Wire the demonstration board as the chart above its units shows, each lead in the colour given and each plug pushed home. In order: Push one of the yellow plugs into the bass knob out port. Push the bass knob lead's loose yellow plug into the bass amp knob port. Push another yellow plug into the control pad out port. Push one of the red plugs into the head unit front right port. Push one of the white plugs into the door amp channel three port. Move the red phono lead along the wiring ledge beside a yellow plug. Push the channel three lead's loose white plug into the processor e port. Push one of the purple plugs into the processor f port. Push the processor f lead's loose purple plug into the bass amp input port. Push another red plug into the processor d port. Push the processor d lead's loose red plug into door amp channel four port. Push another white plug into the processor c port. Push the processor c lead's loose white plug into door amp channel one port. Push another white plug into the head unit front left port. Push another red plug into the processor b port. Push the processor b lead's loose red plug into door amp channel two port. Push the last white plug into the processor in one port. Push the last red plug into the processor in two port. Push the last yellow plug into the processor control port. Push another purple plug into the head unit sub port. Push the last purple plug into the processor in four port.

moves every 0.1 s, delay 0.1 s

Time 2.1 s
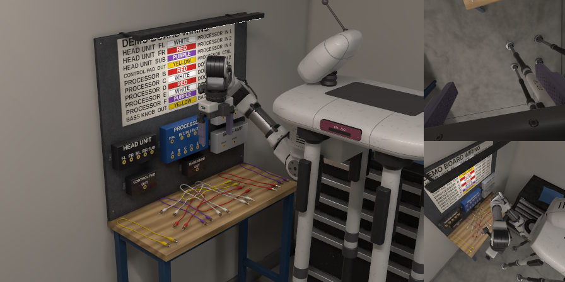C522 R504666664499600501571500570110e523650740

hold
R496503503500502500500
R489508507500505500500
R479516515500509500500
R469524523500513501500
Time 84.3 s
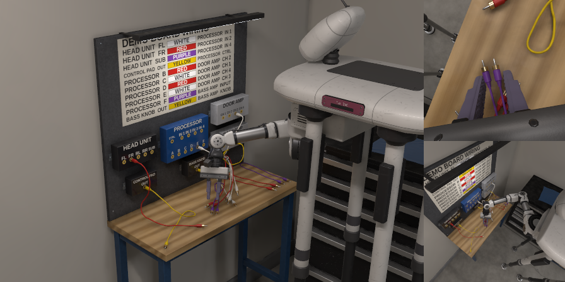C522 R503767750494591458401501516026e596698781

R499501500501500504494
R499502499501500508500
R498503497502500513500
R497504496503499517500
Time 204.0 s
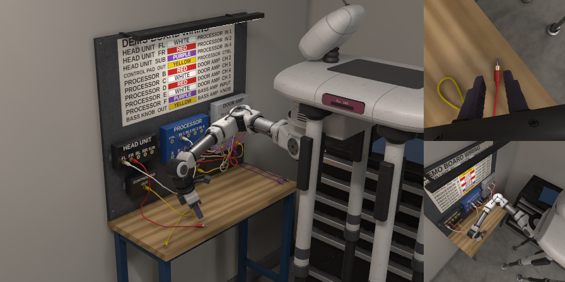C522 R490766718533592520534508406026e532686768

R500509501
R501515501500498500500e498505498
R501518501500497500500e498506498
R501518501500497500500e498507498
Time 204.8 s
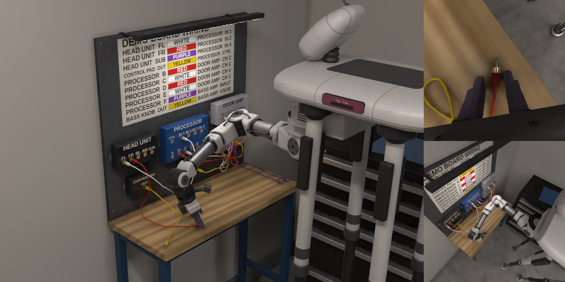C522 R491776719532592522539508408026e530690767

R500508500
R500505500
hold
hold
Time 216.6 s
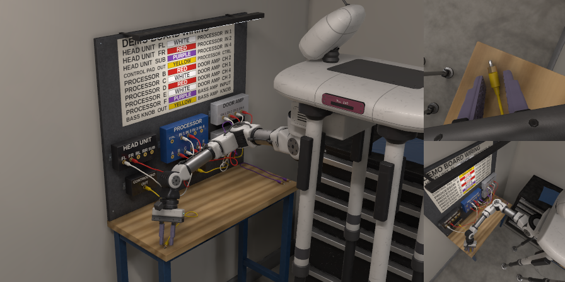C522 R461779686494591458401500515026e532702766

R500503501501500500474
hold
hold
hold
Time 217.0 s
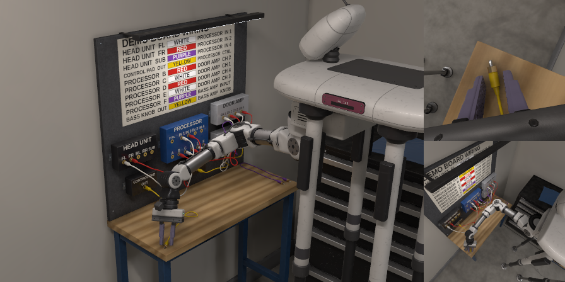C522 R461779686493591458401500515026e532702766

hold
hold
R501501500
R501491499
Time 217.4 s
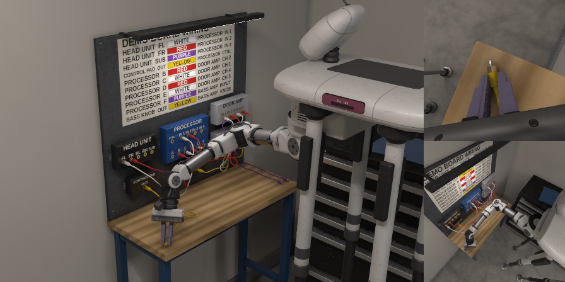C522 R461779686493591459401500515011e532702766

R501478499500501500500
R502460500500505500500e504477508
R506448501500510500500e509469512
R512440504500518499500e517463516
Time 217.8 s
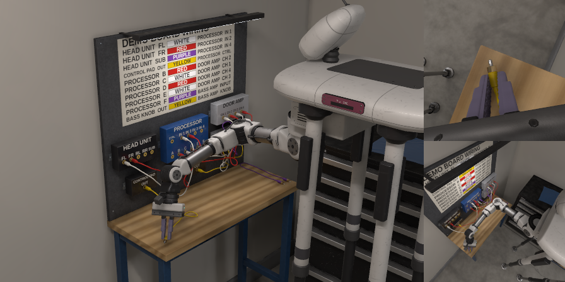C522 R461770686492591459402500518011e533697767

R516439508499526499500e525460518
R519441518500534500500
R522446528500538500500
R522453538500541499500
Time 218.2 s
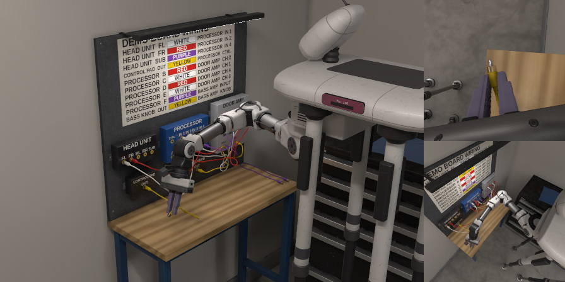C522 R467745690478591464414499552011e543680775

R520461545499542499500e549465512
R516468552499542500500e549468508
R513473557500542500500
R506476562500543500500
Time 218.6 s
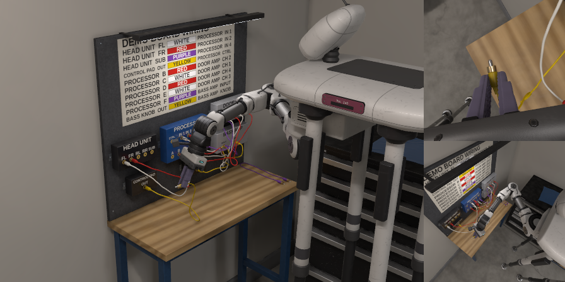C522 R475727708461590482459500591011e564665780

R499479565500543500500e525478497
R493482567500543500500e514478495
R490485566500542500500e504480494
R489489563500539500500
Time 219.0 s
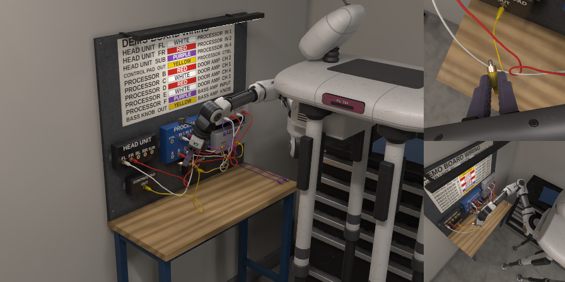C522 R476718735458590508520500598011e576656780

R489491556501535500500
R491493542501526500500e489501499
R494495528501517500500e492511503
R497498514500509500500e495511503
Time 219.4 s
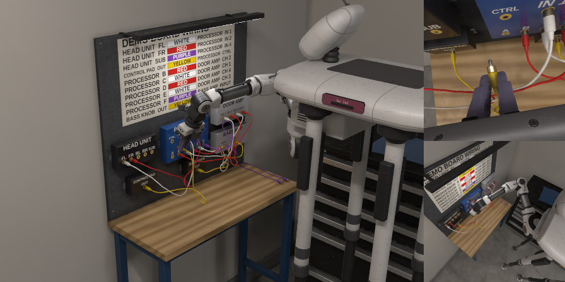C522 R472714759467590528564500577011e574653778

hold
hold
hold
hold
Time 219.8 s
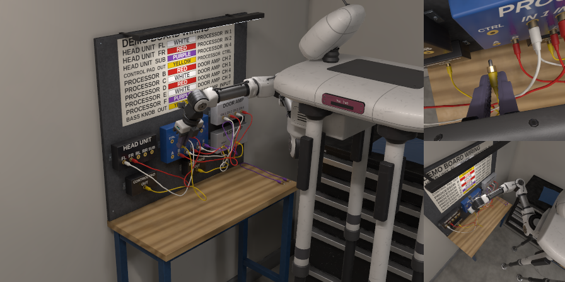C522 R471713762469590530570500571011e572656779

hold
hold
R499500504
R498500508
R497501512
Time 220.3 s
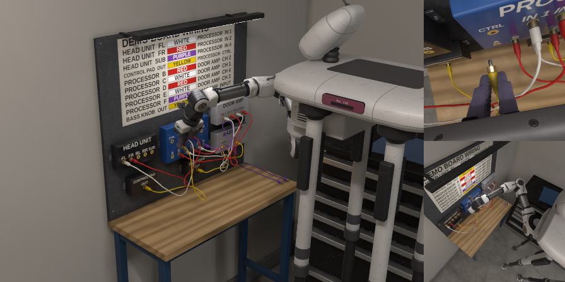C522 R471713763469590530570500571011e573656779

R495501514
R493500514
R491500512501500501500
R491500510
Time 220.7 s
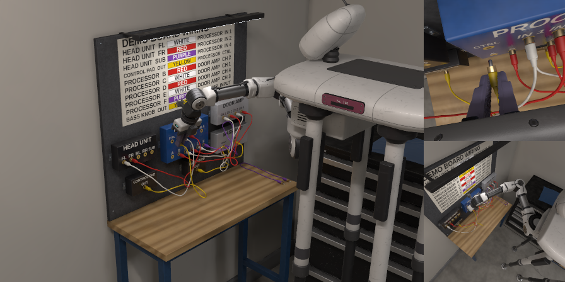C522 R469714768469590530570500571011e572657780

R492500509501500501500
R492500508501500501500
R491500508e496498499
R490500510502500502500
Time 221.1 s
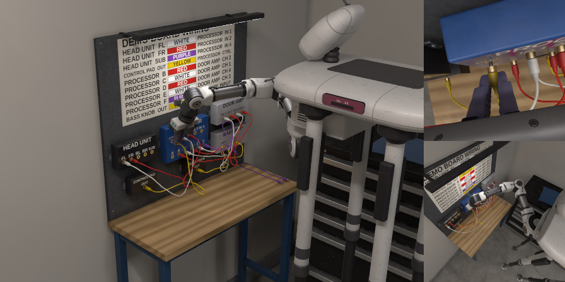C522 R466714771469590531570500571011e571659780

R489500511
hold
hold
hold
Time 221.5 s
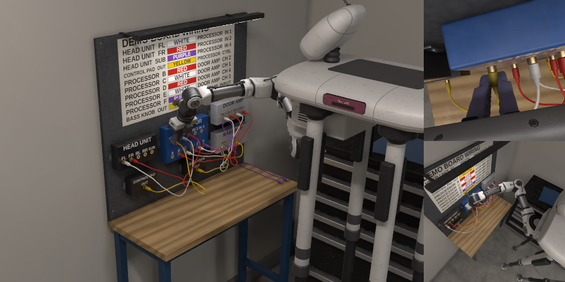C522 R465714772469590531570499572011e569658779

R496500504
R500500501502500503515
R501500500
hold
hold
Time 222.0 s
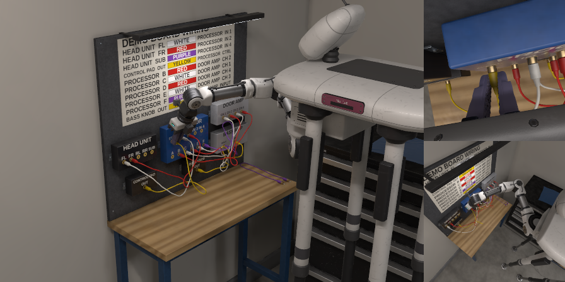C522 R465714772468589532570500572011e571658780

hold
hold
R500498499
R502490497
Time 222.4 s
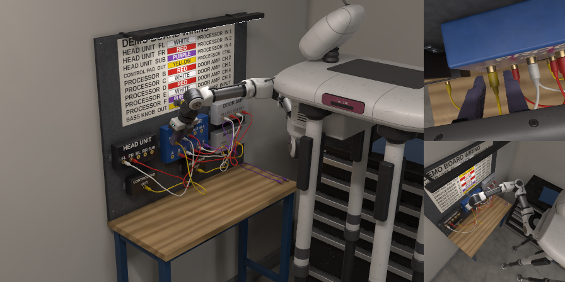C522 R465714772467589532570500572026e571658780

R507482494
R521474493500497500500e521486498
R535471493500492499500e539486498
R550477497499487499500e558496499
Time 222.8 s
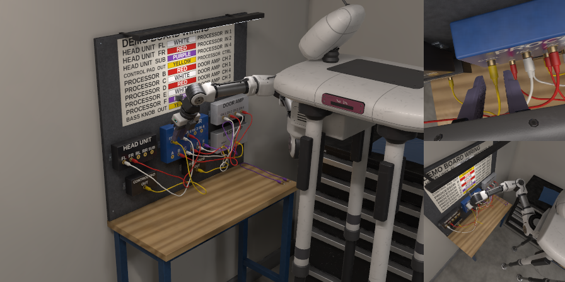C522 R469707770467589532569500573026e575655779

R560488500499482499500e572510498
R565499504499477499500e580523494
R565507506499473499500e580535488
R563516508499469499500e575544482
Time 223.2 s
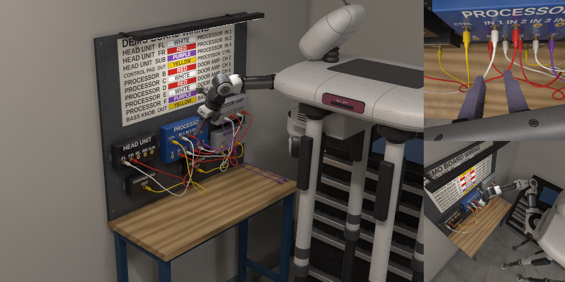C522 R493701770461589522549500587026e603657778

R561522510500465499500
R560526512500462498500
R560527512500461498500
R560528513500461498500e537541472
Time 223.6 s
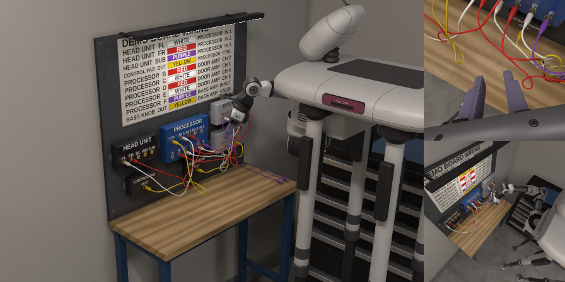C522 R518709774457590502503499600026e631678769

R560529515500460498500e528533475
R558532519500460498500e519527480
R555535522500460498500e510523487
R552537526501460499500e505515492
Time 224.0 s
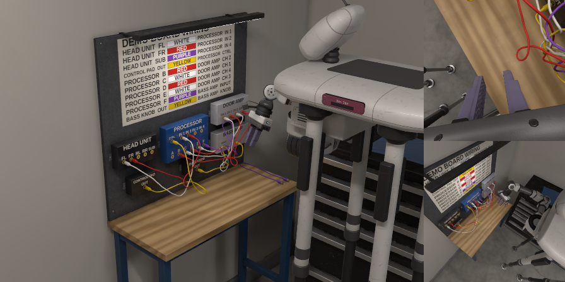C522 R543721780465591479448499586026e643693758

R550539528501460499500e504498497
R547541531502460499500e501480503
R543543534502459499500e493482510
R536546536503459499500e485485516
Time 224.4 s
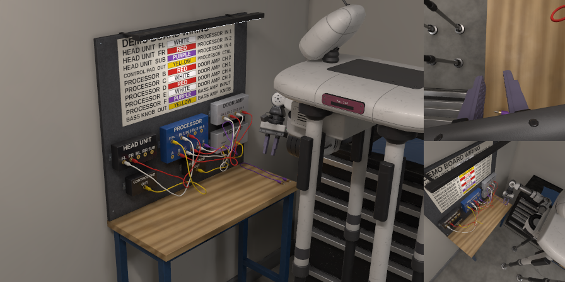C522 R564737791482592465410499544026e645693757

R529549538503459499500e478493520
R521548537503462499500e474503521
R514544534502466500500e474509519
R507535526502474500500
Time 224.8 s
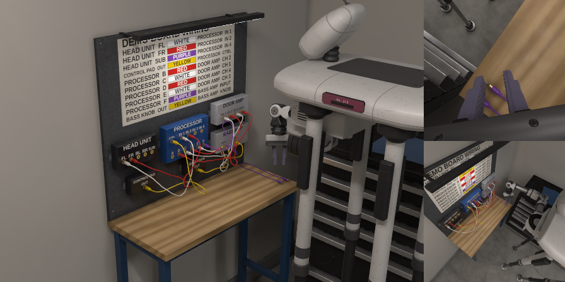C522 R577756806505593463401500487026e637690764

R503523518502483500500
R501512509502492500500
hold
hold
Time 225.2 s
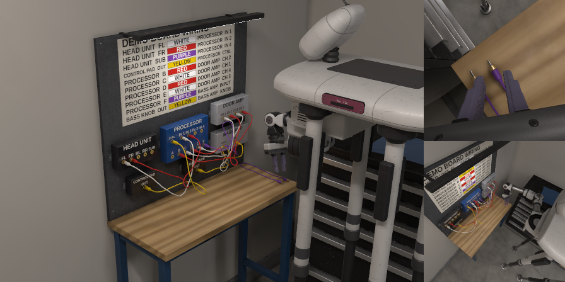C522 R579766814514593467408500461026e631693768

hold
R500503500
R500507499
R500512499500499500500
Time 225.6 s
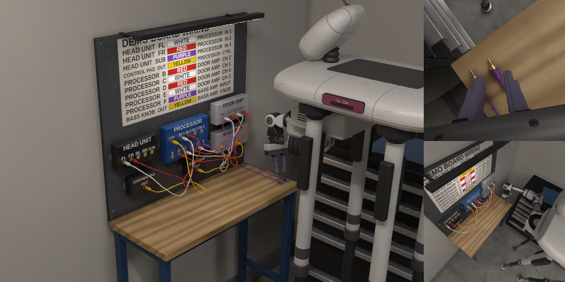C522 R579767814514594467408500461026e631694768

R500515498
R500515498
R500514498
R500512499500499499500
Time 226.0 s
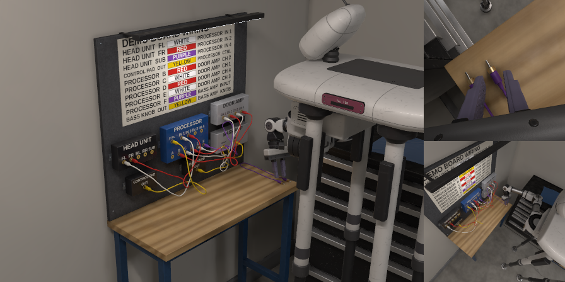C522 R579773813514594468408500460026e630697768

R500511499
R500509500e498501501
R500508500
R500507500
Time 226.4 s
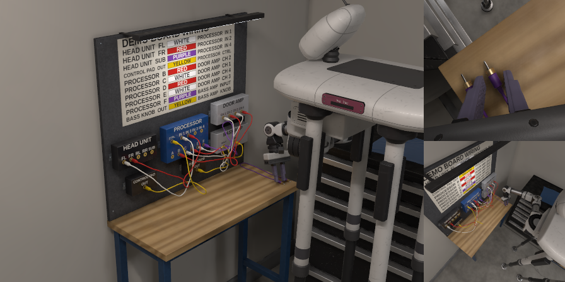C522 R579777813515593468409501459026e629699768

R500507500
R500504500
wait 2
R500502500500500501474
hold
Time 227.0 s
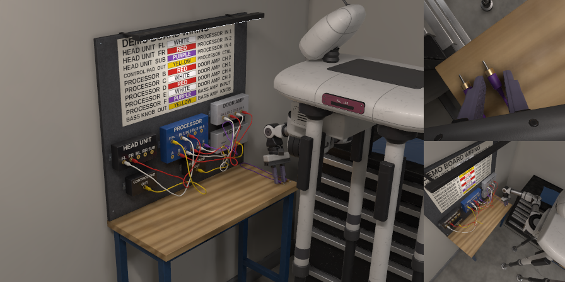C522 R579779813515593468409501459026e629700768

hold
hold
hold
hold
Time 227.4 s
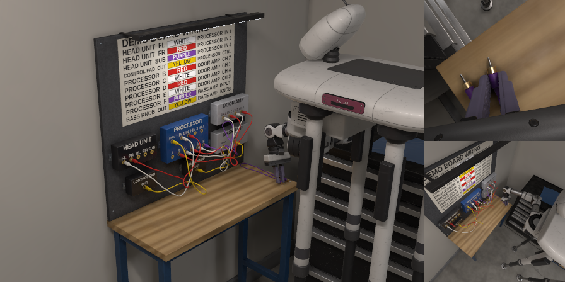C522 R580779813515594468409500459012e629700768

R499497499
R499486499
R493474494
R481467484500501500500e502485502
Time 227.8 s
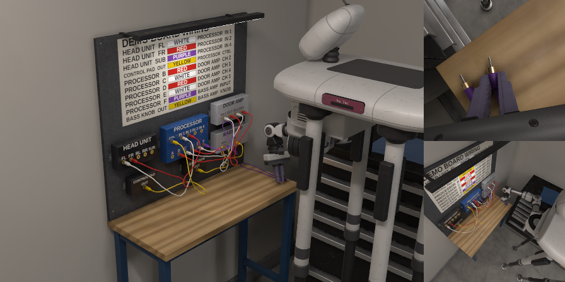C522 R579777813515593468409500459011e630699768

R469467474499502499500e499486503
R462469466499502499500e497488504
R457473462499503500500e494493505
R456476458499504500500e491497506
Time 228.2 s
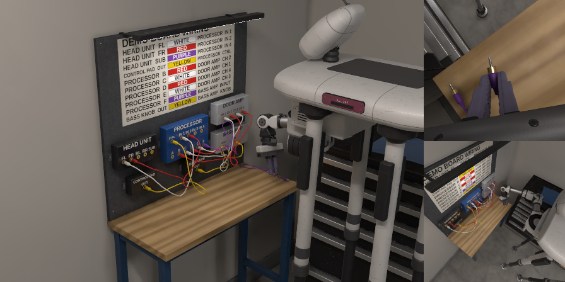C522 R568764803515593468408501461011e630693769

R456478456499506500500e489497507
R457479455499509500500e489496507
R457478456500511500500e486498508
R458477456500514500500e485499508
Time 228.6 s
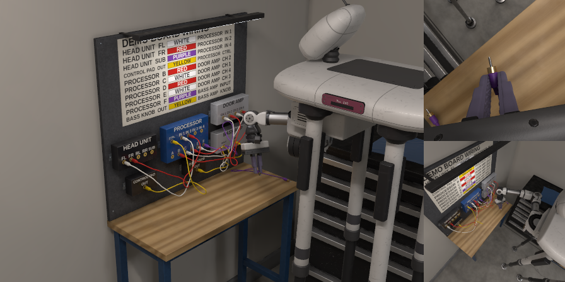C522 R549754785512593466405501469011e626691772

R457476456499518500500e483497509
R457475456499522500500e482494509
R457474457499526500500e483494508
R456473458500529501500e483492508
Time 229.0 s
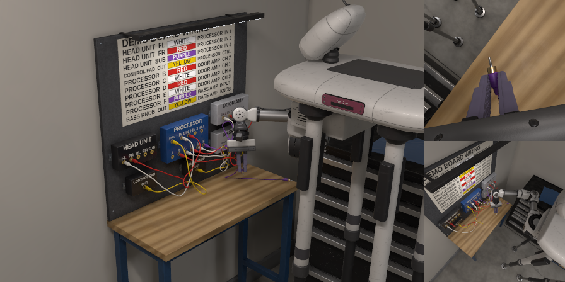C522 R531744767503594465400501494011e619690775

R455473460500533501500e478486509
R454472463499537500500
R453472467499539500500
R454473472500540500500
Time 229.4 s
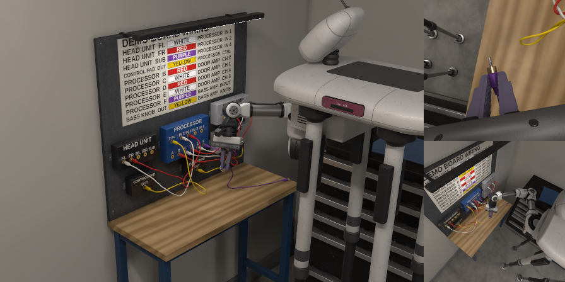C522 R512732750487594468408501539011e610684779

R455477477500541500500
R456481482500541501500
R457485487500541501500
R458487490500541501500e457463499
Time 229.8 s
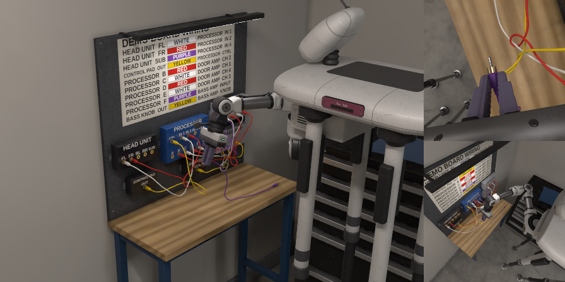C522 R494723740471594481445500583011e595672782

R458490495500541500500
R458492499500541500500
R458496503500542500500
R457497507500542500500e447478485
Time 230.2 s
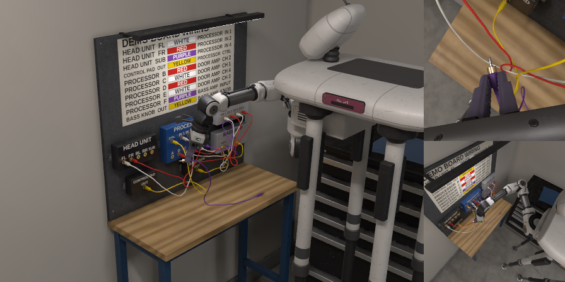C522 R476718737465594500501500600011e576658780

R459498509500539501500e449492486
R463499511501535501500e453508489
R470501510500529500500e461508489
R479502508500521500500
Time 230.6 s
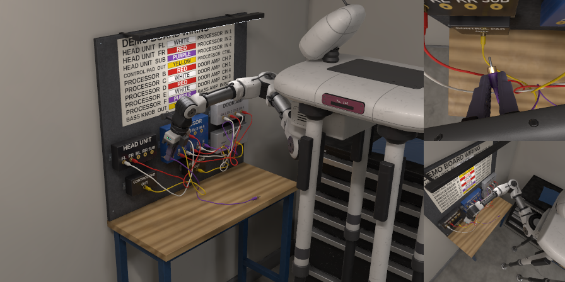C522 R459717741470593519554500584011e554655775

R488500504500512500500
R496500502500505500500
R499500501
hold
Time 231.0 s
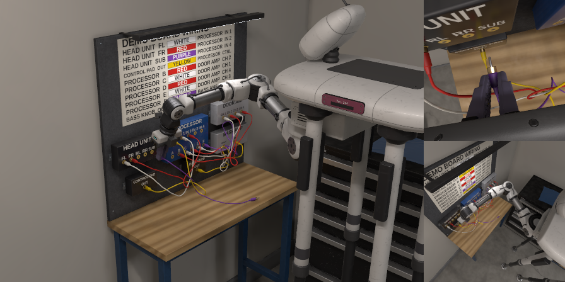C522 R453718743475593525570500571011e546656772

hold
R500500503
R499500507
R497501511
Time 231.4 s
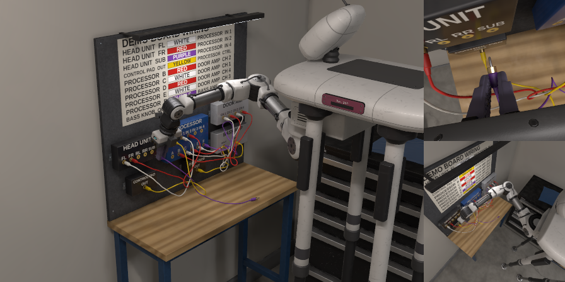C522 R452718743475593525570500571011e546656772

R496501514501500501500
R494500514
R493500512
R492500509
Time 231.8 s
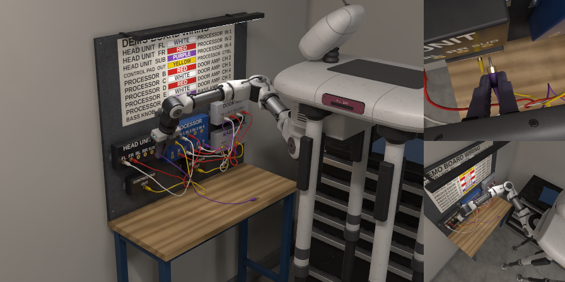C522 R451718749474593526570500571011e547657773

R492500508
R492500507501500501500e497498498
R491500509
R491501509501500501500
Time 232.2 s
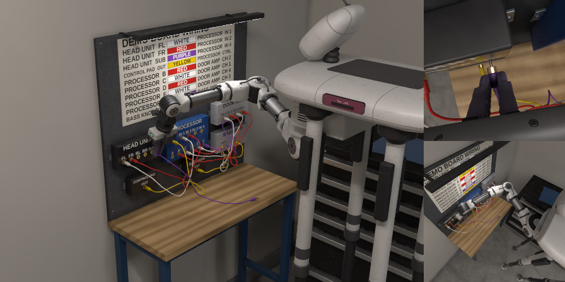C522 R448718752474593526570500571011e546658772

R491501509
R489501511502500502500
R489501511502500503500
hold
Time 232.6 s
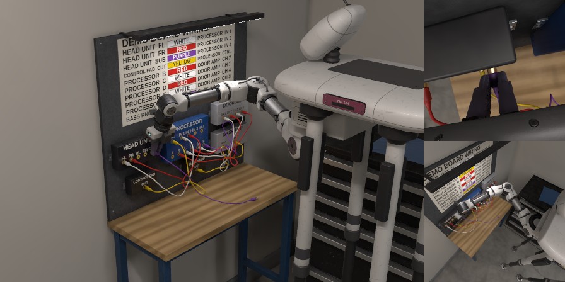C522 R446718753475593526570499571011e544658772

hold
R495501505
R499501501502500503515
R500501500
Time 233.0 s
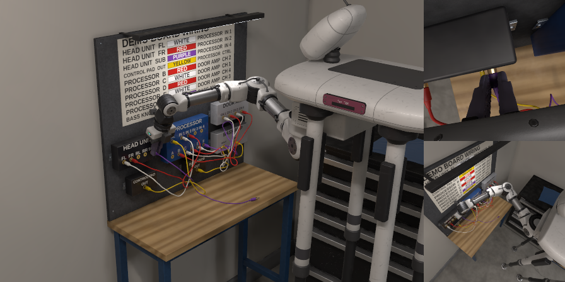C522 R446718753474593526570499572011e545658772

R500501500
hold
hold
hold
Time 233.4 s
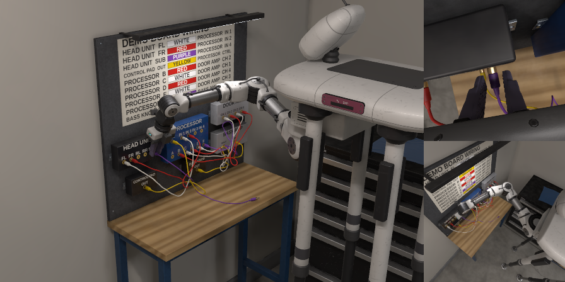C522 R446718753472592527570500572026e546658772

R501498500
R503490497
R508482494500501500500e505486498
R522474492500502500500
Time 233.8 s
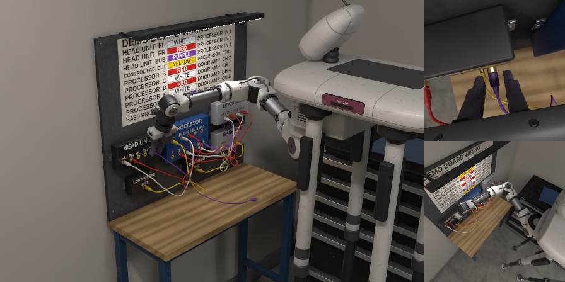C522 R447717753472592527570500572026e546657772

R537473491500505500500e526489507
R553481493500508500500e534500512
R563493496500512499500e541500512
R567507500500517499500e544497510
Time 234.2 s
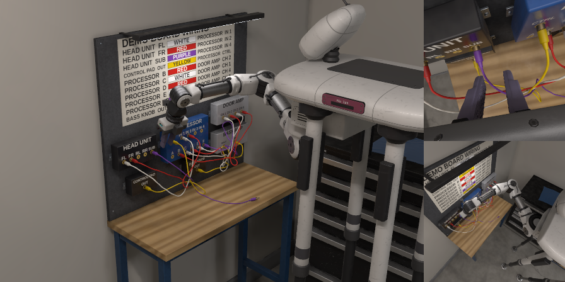C522 R461706749474592529575500567026e556653775

R567517502501521500500e542497507
R565525505501524500500e539500505
R563530507500526499500e537503504
R562534509500527499500e534506503
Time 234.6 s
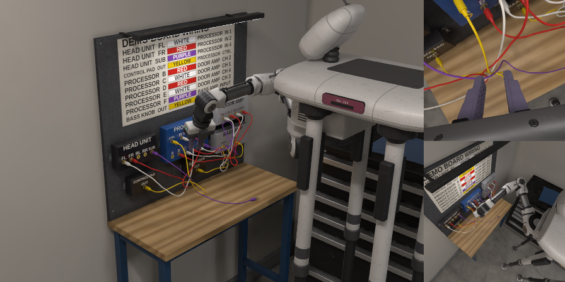C522 R488712750482591536590500543026e574652778

R561536509500528499500e533509503
R559538511501529499500e530511502
R555540514501530500500e529514501
R550543518501531500500e529518502
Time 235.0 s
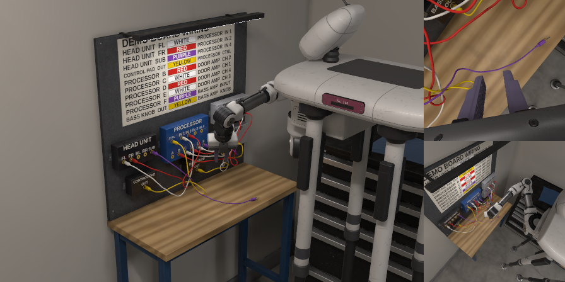C522 R514727754498591541600500505026e588655779

R546546520500531499500e526523502
R541549523500529499500e524526501
R536550526501528500500e522528500
R530547526501526500500
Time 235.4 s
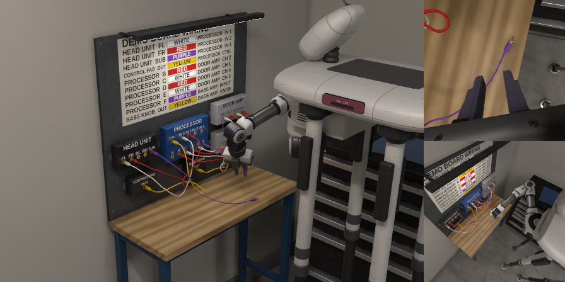C522 R534746762516591538592500462026e600664780

R525542524501523499500
R518532518500517499500
R511522512500510500500
R505510506500505500500
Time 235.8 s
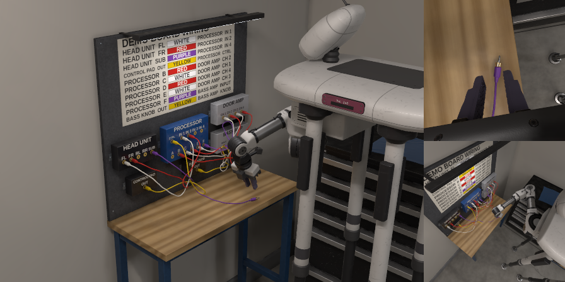C522 R544764772529591531575499434026e607676780

hold
R500500500
hold
hold
R500504500
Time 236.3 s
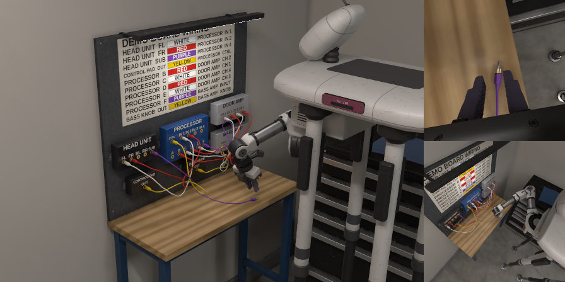C522 R546767773530591530572499430026e608678780

R500509500e497503501
R500515500e496504502
R501518500501499501500e497507501
R501517499e498510501
